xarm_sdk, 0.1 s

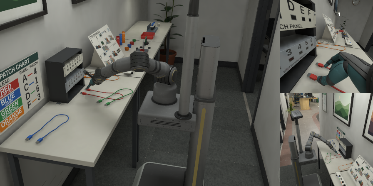R 531 -44 64, 64 -6 -76, -9 -100 0, 19, tips 13 17 105, 13 62 105, 5 37 63. Base. Camera -102 1437 797, 19 -88 -44, -98 -22 2
arm.set_servo_cartesian([531.4, -44.1, 63.6, 179.9, -40.2, -5.1])
arm.set_gripper_position(206)
arm.move_thumb(12.8, 17.4, 104.6)
arm.move_index(13.1, 62.0, 105.3)
arm.move_middle(5.0, 36.9, 62.5)
base.move(0.0, 0.0, 0.0)

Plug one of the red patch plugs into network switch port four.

arm.set_servo_cartesian([537.5, -44.5, 51.0, 180.1, -40.2, -5.2])
arm.set_gripper_position(203)
arm.move_thumb(12.9, 16.1, 104.6)
arm.move_index(13.1, 58.4, 105.3)
arm.move_middle(5.4, 36.1, 63.2)
base.move(0.0, -0.1, 0.0)
